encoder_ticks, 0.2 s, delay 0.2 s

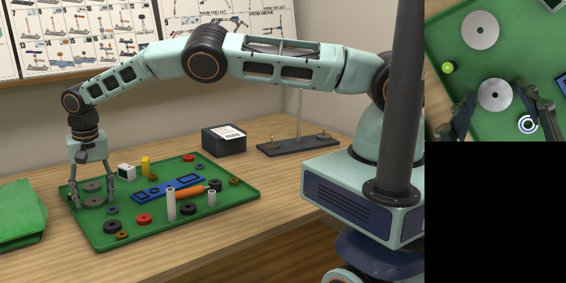R joints -50 77 -24 42 22 61 46, 565 453 27, 10 -2 -100, -19 -98 0, 69. Torso joints 438. Base. Camera -451 705 568, 79 -49 -36, -53 -85 -2
1474,2920,1772,2525,2295,2742,2567,69,438,0,0,2048

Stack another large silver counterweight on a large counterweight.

1474,2920,1772,2525,2295,2742,2567,49,438,0,0,2048
